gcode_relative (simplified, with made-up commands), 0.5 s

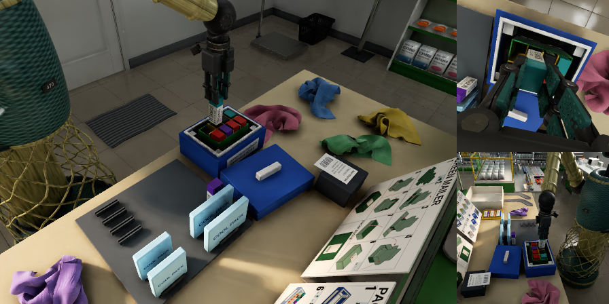R 742 86 235, 0 0 -100, 45 89 0, 27. Base. Camera 968 -676 756, -16 70 -69, 96 28 6

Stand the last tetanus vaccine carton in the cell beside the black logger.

G91 G1 X0.1 Y0.0 Z-24.1 A0.0 B0.0 C0.0 S21.2
